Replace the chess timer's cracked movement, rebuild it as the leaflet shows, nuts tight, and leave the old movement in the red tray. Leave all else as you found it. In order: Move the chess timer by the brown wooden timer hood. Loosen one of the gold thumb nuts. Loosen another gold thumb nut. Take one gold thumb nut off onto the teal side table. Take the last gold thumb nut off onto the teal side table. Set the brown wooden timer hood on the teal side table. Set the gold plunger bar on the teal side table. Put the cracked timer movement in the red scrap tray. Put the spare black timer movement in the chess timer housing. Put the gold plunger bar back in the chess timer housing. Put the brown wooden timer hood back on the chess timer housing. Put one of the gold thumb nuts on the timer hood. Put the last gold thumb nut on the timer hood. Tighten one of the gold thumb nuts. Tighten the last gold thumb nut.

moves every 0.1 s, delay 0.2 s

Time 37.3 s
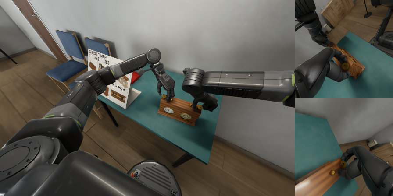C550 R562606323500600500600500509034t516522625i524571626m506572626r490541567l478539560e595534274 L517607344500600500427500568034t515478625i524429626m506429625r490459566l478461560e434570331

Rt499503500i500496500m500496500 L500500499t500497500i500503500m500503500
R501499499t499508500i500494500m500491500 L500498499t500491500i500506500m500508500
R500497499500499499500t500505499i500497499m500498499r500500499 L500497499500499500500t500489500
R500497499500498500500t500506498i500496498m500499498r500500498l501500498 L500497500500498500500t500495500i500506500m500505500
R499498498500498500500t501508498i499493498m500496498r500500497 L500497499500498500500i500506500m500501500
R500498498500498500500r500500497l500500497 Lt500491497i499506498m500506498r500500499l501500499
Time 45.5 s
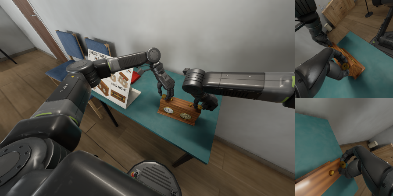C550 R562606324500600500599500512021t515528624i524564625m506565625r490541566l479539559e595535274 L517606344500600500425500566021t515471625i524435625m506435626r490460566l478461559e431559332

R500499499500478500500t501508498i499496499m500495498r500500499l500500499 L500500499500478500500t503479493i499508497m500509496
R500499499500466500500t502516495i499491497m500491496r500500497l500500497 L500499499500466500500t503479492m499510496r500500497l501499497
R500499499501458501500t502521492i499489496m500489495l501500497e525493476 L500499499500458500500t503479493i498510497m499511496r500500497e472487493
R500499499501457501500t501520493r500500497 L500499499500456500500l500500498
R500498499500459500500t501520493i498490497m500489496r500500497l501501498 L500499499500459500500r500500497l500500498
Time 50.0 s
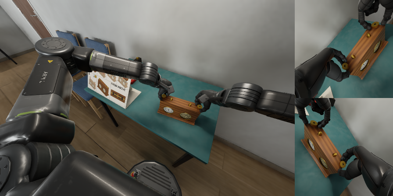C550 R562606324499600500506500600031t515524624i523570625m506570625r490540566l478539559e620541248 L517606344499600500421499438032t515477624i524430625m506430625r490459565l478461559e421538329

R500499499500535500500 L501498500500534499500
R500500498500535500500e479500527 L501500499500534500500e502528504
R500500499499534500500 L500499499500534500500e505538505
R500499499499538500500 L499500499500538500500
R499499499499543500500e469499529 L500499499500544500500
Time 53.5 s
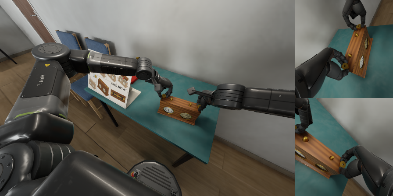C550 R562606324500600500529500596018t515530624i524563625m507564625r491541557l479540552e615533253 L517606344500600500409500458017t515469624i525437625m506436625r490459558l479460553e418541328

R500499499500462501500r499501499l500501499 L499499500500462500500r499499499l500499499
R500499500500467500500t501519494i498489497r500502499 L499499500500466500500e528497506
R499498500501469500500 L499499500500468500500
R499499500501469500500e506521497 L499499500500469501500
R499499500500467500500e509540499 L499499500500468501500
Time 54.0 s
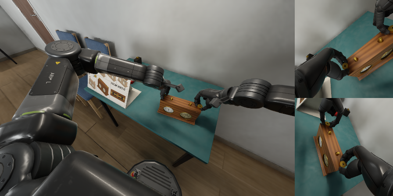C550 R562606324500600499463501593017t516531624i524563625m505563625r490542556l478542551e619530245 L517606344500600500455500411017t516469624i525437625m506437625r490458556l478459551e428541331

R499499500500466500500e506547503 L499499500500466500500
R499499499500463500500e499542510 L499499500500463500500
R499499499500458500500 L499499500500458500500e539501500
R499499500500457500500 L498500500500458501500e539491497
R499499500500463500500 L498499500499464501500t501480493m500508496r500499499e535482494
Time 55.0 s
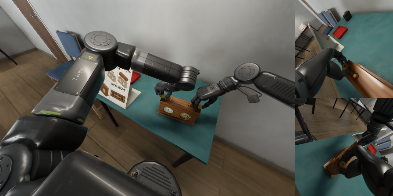C550 R562606324499600499400499506017t515530624i524563625m506563625r490543556l478542551e615553255 L517606344500600500562500422017t514470624i524438625m507437625r490457556l478458551e458536331

Ri498493498
hold
R497499500 Lt504479493
hold
Rt502515496
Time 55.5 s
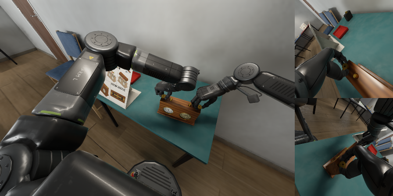C550 R562606324499600499400499505018t514530624i523563625m507564625r490543556l478542551e615554256 L517606344500600501563501423017t514470624i524438625m507437625r490457556l478458551e458536331

Rt503518495i499492498m499494498
Rt503520493i499491497m499493497
Rt502518494i499492497 Lt503482494i498507497m499507497
Rt501507498i499497499m500498499 Lt501492498i499503499m500503499
R497499500501501500500t500499500i499500500m501501500 L498499500499502500500t500501500i500499500m500499500
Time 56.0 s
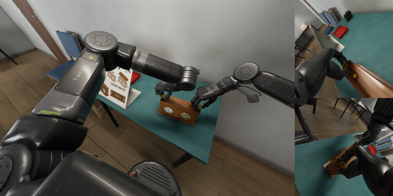C550 R562606324499600499400499505018t515530624i524562625m506563625r490543556l478542551e615554256 L517606344500600501563501423017t515470624i524438625m507437625r490457556l478458551e458536331

R498498500501503500500t500499500i500501500m501502500 L498499500499503500500t500501500
R498499499500504500500t500499500i500502500m500503500 L498499499500504499500t500501500i500498500m500498500
R499499500500511500500t500499500i500503500m500503500 L498499499500511499500t500501500i500498500m500497500
R499499499500520499500t500497500i500505500m500504500 L499500499500520500500t500503500i500495500m500495500r500500501
R499499499500532499500t500497500 L499500499500532500500t500504499i500495500r500501502l500501501e478493501
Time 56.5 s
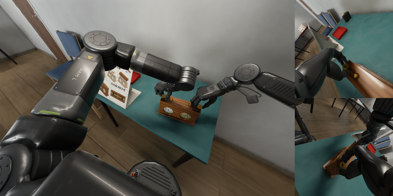C550 R561606324499600500400499510024t515526624i523564625m506565625r490543556l478542551e616553255 L517606344500600501559500420022t515473625i524436625m507435625r490457556l478458551e458536331

R499499499500541500500t500498500i500503500r500499501l500499501e514482476 L499499499500542500500m500497500r500502506l500502505
R499498499501542500500r500499502 L498498499500543500500t500501500r500501504l500501504
R499497499501539500500i500501500m500501500r500497503l501497503e505474486 L498498499500539500500l501501506
R498498500500535501500m500501501r500499505l501499505 L499499499500535499500r500502503
R499499500500534501500r500499504l501499504 L500499500499533499500r500502504l501501504
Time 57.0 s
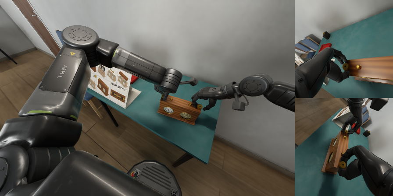C550 R562606324500600500425500567030t514523624i523569625m507569625r490542557l478541552e621546245 L517606344499600501500501400032t515477624i524431625m507430625r490459561l478460555e444532332

R499500499500534500500e500502500 L499500500499533500500l500500502e469501495
R499499499500534500500r500500502l500500502e500517504 L499499500500534500500r500500502
R500499500500537500500r500500502l500500502 L499499499500536499500r500499501
R500498500500539500500r500500502 L499499499500538499500r500499501e476497493
R499498500500540499500r500500502l500500502 L499499499500539499500
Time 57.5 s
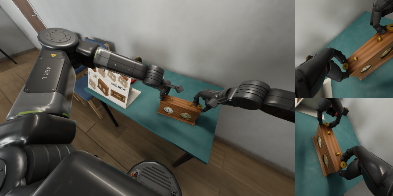C550 R562606324499600500471500596031t514523624i523569625m507570625r490541562l479539557e622543244 L517606344499600500447500415031t515477624i524431625m507430625r490461565l478461560e429533330

R499499500500537499500r500500502 L499498500500536500500e490492495
R499500499500533500500r500500502 L499499500500533500500
R500499499500531500500 L501498500500531499500e494512501
R500499499500533499500 L501499499500532499500e492532504
R500499500500533499500 L500499499500533500500e496544506
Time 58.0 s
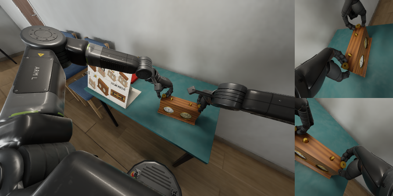C550 R562606324499600501542500591031t514523624i523569625m507570625r490541566l478539559e617545254 L517606344500600500404500471031t515477624i524431625m507430625r490460566l478461560e421531327

R499500499499534500500 L499500500500535500500e503545506
R499501498499540500500e474501528 L499500500500540500500
R500498499499545500500e466484530 L500498499500545500500
R500498499499540499500e468474524 L501499498500541500500
R500498499500531499500e475477516 L501499498500532499500
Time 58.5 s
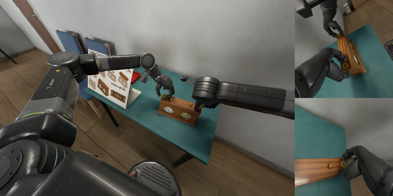C550 R562606324500600501589500546031t514523624i523569625m507570625r490541566l478539559e606545267 L517606344500600500406500535031t515477624i524431625m507430625r490460566l478461560e422549330

R500498498500518500500e484486509 L500498498501519500500
R501499498500508500500
hold
L501500499
hold
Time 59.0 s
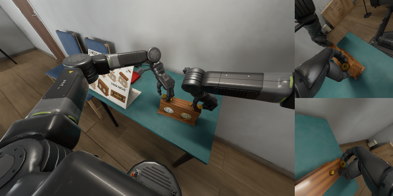C550 R562606324500600501600499509031t514523624i523569625m507570625r490541566l478539559e595537274 L517606344500600500427500568031t515477624i524431625m507430625r490460566l478461560e431553332

hold
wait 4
R502499499
hold
hold
hold
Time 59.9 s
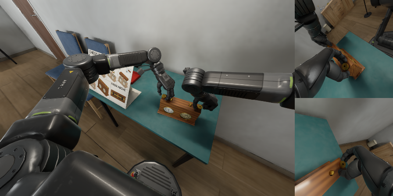C550 R562606324500600500600500509031t514523624i523569625m507570625r490541566l478539559e595537274 L517606344500600500427500568031t515477624i524431625m507430625r490460566l478461560e432553332

R500498499500499500500t501504500i500497500m500495500e499496500 Lt500495500i500503500m500504500
R500498499500498500500t501510500i500496500e497491500 L500499499500499500500i500509500m500509500
R500499499500498500500t500505500m500494500e498490499 L500498499500498500500t500495500i500504500m500504500
R500499498500498500500t500504500i500496500m500494500e499494499 L500498499500497500500t500496500i499504500m499500500
R500499499500497500500t500498500i500496501m500499500e500496499 L499499499500497500500t500496500i499499500m500499500
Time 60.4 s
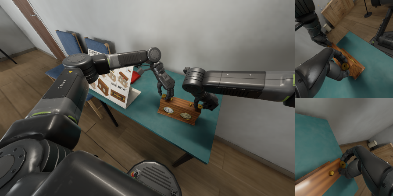C550 R562606324500600500599500511022t515529624i523566625m507565626r490541566l478539559e595535274 L517606344500600500426500567022t515472624i524436625m507435626r490460566l478461560e431553332

R500499499500495500500t500501500i500501500m500498499 L500499499500495500500t500496500
R500500499500487500500t501509498i500498499m499494498r500500499l501500499 L500499499500487500500t500494498i499504499m500505499l501500499
R500499499500478501500t501517495i499494497m499491496r500500497l501500497 L500498499500478500500t501487496i499508498m500508497r500500497l501500497
R500499499500466501500t501519494i499492498m499490496 L500499498501466500500t502487496i499509498
R500498499501457500500i499493498m500490496r500500497l501500497 L500499499501456500500t502486496i499509498m500508497r500500497l501500497e474481492
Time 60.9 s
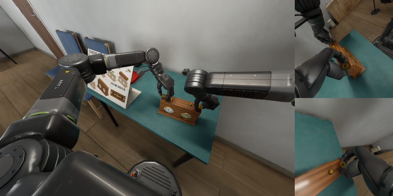C550 R562606323500600500597500525019t515529625i523564625m506563626r490541565l479539559e596532272 L517606343500600500417500555020t515469624i524435625m506434626r490460566l479461559e429552331

R500498499501457500500i499492498m500490496r500500497l501500497 L500498499500457499500t502484495i499510497m499509497r500500497l501500498
R500498499500461500500t500519494m500489496 L500498499500462499500t502482494i498511497m499510497l500500498e487477494
R500499499500465500500r500500497l500500498 L500499499500465499500t503480493i498511496m499511496r500500497l500500498
R500499499501466500500t500520493i499492497l500500498 L500499499500465500500t503482494i498510497m500509497l500500498e500490499
R500499499500465501500m500489495r500501497l500501498 L500499499500464500500t502484495i498509497m500508497r500499497l500499498
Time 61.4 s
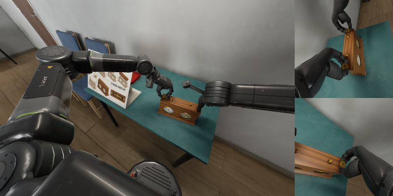C550 R562606324500600500557500582017t516531624i523563625m506562625r491540561l480539554e608531261 L517606344500600500401500489017t515469624i524437625m506436625r490460561l479461555e418544329

R500499499500464501500e517502475 L500499500500464500500t502481493i498510496m500509496l500499498
R500498500500462501500 L499499500500461500500t502480493i498511496e515504505
R499499499500460500500r499501498l500501499 L499499500500459500500t502481494i498510497r500499499l500499499
R499499499500461500500e507498486 L499499500500461500500t502485495i498509497m500507497l500499499
R500499499500465500500 L499498500500465500500t502483494i498510497m499508497r499499499
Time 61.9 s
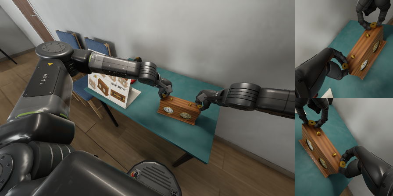C550 R562605324500600500494500600017t516530624i524563624m506562625r491541557l479540552e617531248 L517605343500600500429500429017t515469624i524437625m506436625r490459557l478460552e420541329

R499498500501468501500t499520493r500502499l500501499 L499499500500467500500t501484495r499499499l500499499
R499498500501468501500e507527497 L499499500500467500500t501486496i499508498m500506498e531499505
R499498500501467500500e508542500 L499499500500467501500r500498499
R499499499500466500500e504545504 L499499500500467501500
R499499499500462500500 L499499500500462501500
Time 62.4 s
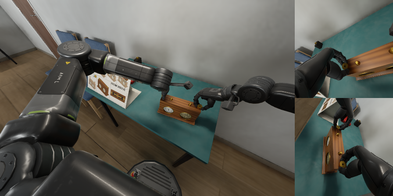C550 R562606324499600500437500578017t516531624i524563625m506562625r490543556l478542550e621536244 L517606344501600500484500401018t516469624i524437625m506437625r490458556l478458551e434542333

R499499499500457500500 L498499500500457500500t501483494i498509497m499507497e538500500
R498499499500457500500 L498499499500459500500t501479493i498510497m499508497e539487496
R498499499500465500500 L498499499500466501500e532479494
R498498499501478500500 L498499499500478501500t501479493e521485495
R498498499500490500500 L498499499500490500500
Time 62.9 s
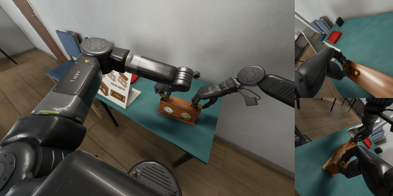C550 R562606324499600499402499519017t516531624i524563625m506562625r490543556l478542550e618552251 L517606344500600500551500414017t515469624i524438625m506437625r490457556l478458551e452541333

R498498499500497499500
hold
hold
R499498499500501500500t500510497i499496499m500494498 L498499499500501500500t501489497i499505498m500504498e501495499
R499498499500502500500t500499500i500499500m500499500 L498499499500502500500t500501500i500501500m500501500e502491498
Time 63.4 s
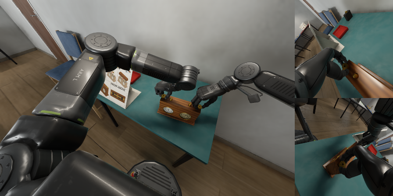C550 R562606324500600500400500504017t515531624i524563624m506563625r490543556l478542550e615553255 L517606344500600500563500423017t515469624i524438625m506437625r490457556l478458551e458537331

R499498499500503500500i500501500m500501500 L498499499500503500500i500499500m500499500e501491498
R499499499500505500500t500499500i500502500m500502500 L498499499500506500500t500501500i500498500m500498500e497493499
R499499499500513500500t500499500i500503500m500502500 L498499499500513500500t500501500i500498500m500497500
R499499499500523499500t500498500i500503500m500503500 L499499499500523500500t500502500i500497500m500497500
R499499500500535499500t500496499i500504500m500505499r500498504l501498502 L499499499499536500500t500505500i500495500m500496500r500502504l500502503
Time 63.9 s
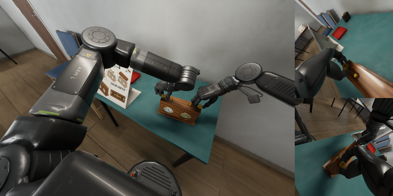C550 R562606324499600500401499511022t515528624i524565625m506565626r490543556l478542550e616553254 L517606344500600500558501419022t515472625i524436625m506435625r490457556l478458551e458533330

R499499500500543500500t500496500l500498505e512477477 L499499500500544500500t500504500r500501503l500501503
R498498499501542501500r500498507l500499504e506461483 L499499500500542499500t500502500r500502507l500501503
R499497499501537500500m500501500r500500504l500499506e500456490 L499498499500536499500m500499500r500501504l501502504
R499499499500532500500r500500504 L499499499500532499500r500500504
R500500499500531500500 L499499500500532499500r500500502l501501503
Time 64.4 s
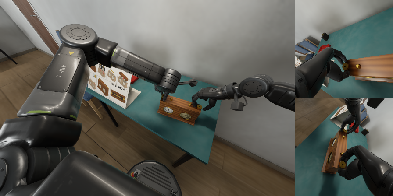C550 R562606324500600500428500570031t515524624i524569625m506570625r490541562l478540555e621543245 L517606344500600500496500400031t515476624i524430625m506431625r490459561l478459554e444531331

R499499499500531500500r500500502l501500502 L499499500500531499500r500500502
R499498499500531500500 L499498499500530500500r500500502l500500502
R499499500500532500500r500499501l500500501 L499498499500531500500r500500502e477501495
R500499500500536500500r500499501 L500499500500535499500r500501501l500500502
R499499500500538500500 L499500499500538499500
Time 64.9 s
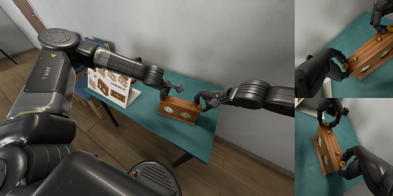C550 R562606323500600500476500597031t515523624i524569625m506570625r490541565l479539560e619531245 L517606344499600500443500418031t515476624i524430625m506430625r490459565l478461558e429533330

R499499500501538500500 L499500499500537500500e486496495
R499498500501535500500 L499498500500534500500
R500499499500533500500e482498524 L500498500500532499500
R500499499499532500500 L501498500500532499500e493525503
R500499499499534500500 L500499499500534500500e496543506
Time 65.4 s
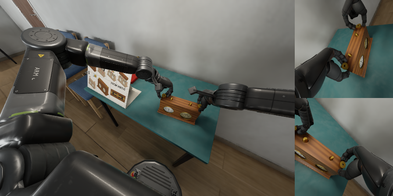C550 R562605324499600501540499592031t515523624i524569625m506570625r490540566l478539560e614532254 L517605343500600500405500469031t515476624i524430625m506430625r490460566l478461560e420532327

R499500499499536499500 L499500499500536500500e504549507
R499499499500536499500 L499499499500536500500
R499499499500532500500 L500499499500533500500
R500499498500525500500 L501499499501527499500
R501499498500514500500 L501499498501515499500
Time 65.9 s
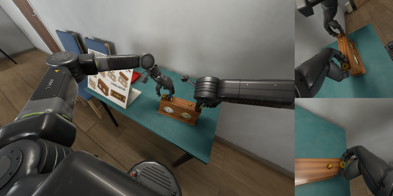C550 R562606324500600501586499551031t515523624i524569625m506570625r490540566l478539560e603532266 L517606344500600499404500530031t515476624i524430625m506430625r490460566l478461560e421549329

hold
hold
L500499499500500501500
hold
hold
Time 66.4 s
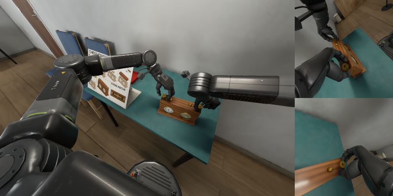C550 R562606323500600501594500535031t515523624i524569625m506570625r490540566l478539560e599534270 L517606344501600500412501547031t515476624i524430625m506430625r490460566l478461560e425552331

hold
R500499499t500501500i500501500 L500498499500499500500t500498500i500501500m500501500
R500499499500499500500t500505500i500495500m500494500 L500498498500498500500t500495500i500505500m500505500
R500499500500498500500i500491500m500490500 L500499498500498500500t500495500
R500499499500497500500t500505500m500496500 L500499499500498500500t500495500i499506500m500505500
R500499499500497500500t500504500i500496500m500498500e500496499 L501499499500497500500t500495500i499506500m501500500
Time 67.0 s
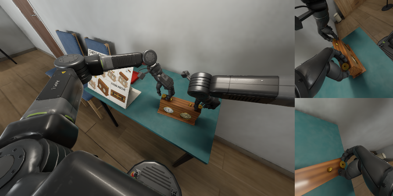C550 R562606324500600501594500535029t515525624i524569625m506569625r490540566l478539560e599534270 L517606344500600500411500546028t515474625i524432625m506432625r490460566l478461560e425552331

R499499499500495500500t500503499i499500500m500498499 L500499499501494500500i500504500
R499499499500487500500t501510497i499496499m500494498r500500498l501501498 L500499499501487500500t500493498i500503499m500504499l501500499
R500499499500478500500t501516495i499492498m500491497r500500497 L500499499500478500500t501485495i499506497m499508497r500500497l501500497
R500498499500471500500t501516495i499491497m500490496l501500497 L501499499500472500500i498507497m499508497e486480495
R500498499500468500500t501517495i499491497m499490496r500500497l500500497 L501499499500468500500t502485495i498508497m500509497r500500497l501500497e493462495
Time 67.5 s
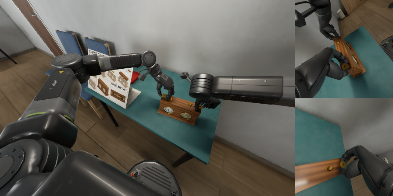C550 R562606324500600500589500545019t515529624i524563625m506564625r490540565l479539559e601532269 L517606343500600500407500536020t515470625i524437626m507434626r490460566l479461560e423551330

R500499499501467501500r500500497 L500498499500467500500t502484495r500500497l501499497e497456494
R500499499501467501500r500500497l500500498 L500498499500467500500i499508498
R500499499500468500500t501518494r500500497l501501498 L500499499500468500500i499509498r500500497l500500498e506471496
R500499499500469500500t501519494i498491497m500490496l501501498 L499499499500468500500t502483495m499509497r500500497l500500498
R500498499500468500500t500520493r500501497l500501498e516501477 L499499499500467500500l500500498
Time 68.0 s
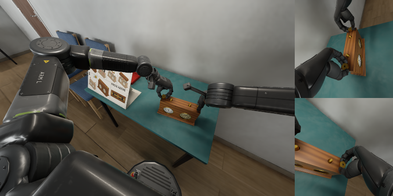C549 R562607324500600500551500586017t516530624i524562625m505562625r490540561l479540555e611533259 L517607344500600500402500481018t515469624i524437625m507436625r490460561l479460555e419537328

R500498499500464501500l500500498 L499499500500463500500t503482494i498510497m499510496r500499498l500499498
R500499499500461500500l500500498e510494480 L499499500500460500500t503481494e521498505
R500499499500463500500 L500499500500462500500t502480493i497511496m500511496r500499499l500499499
R500499499500467500500t500519494i498490497r499501499l500501499e503493491 L499499500500467500500i497512496r499499499l500499499
R500499500500470501500 L499499500500469500500
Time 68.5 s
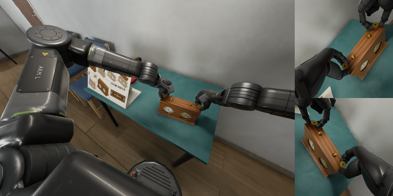C550 R562606324500600500490500599017t516530624i524562625m505562625r491541557l479541552e618532247 L517606344500600500432500427017t516469624i525437626m506436625r490459558l479460552e425530328

R500499500500471501500 L499499500500469500500t501479493r500499499l500499499
R499499500500470500500r500502499e507526499 L499499499500469501500e530498503
R499499500500468500500e507540502 L498499499500469501500
R499499499500465500500e503547507 L498500500500466501500
R500499499500459500500e496543515 L498500500500459500500
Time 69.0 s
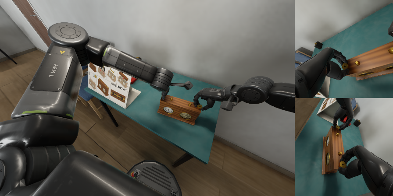C550 R562606324500600500438500579017t516530624i523562625m505562625r490542556l478542551e620535245 L517606344500600500484500401017t516469624i524438626m506437625r490458556l478458551e439530331

R499499499499454500500t498519493 L498499500500454500500e540505499
R499499499499459501500 L498499499500460500500
R498499499499470500500 L498499499500471501500
R498499498500483500500 L498499499500484500500
hold
